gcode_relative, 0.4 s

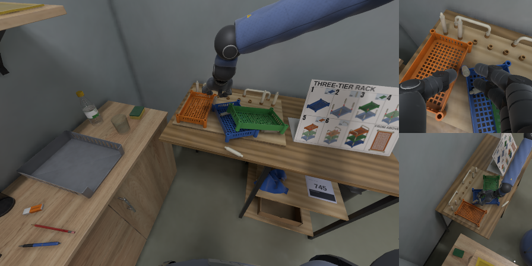R 847 -125 176, 65 -3 -76, -2 -100 2, 30, tips 0 -27 177, 15 25 178, -15 26 178. Base. Camera 137 -8 629, 69 -3 -72, -5 -100 0

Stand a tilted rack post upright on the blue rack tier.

G91 G1 X9.1 Y0.7 Z-22.7 A-0.5 B-1.5 C-0.5 S29.9
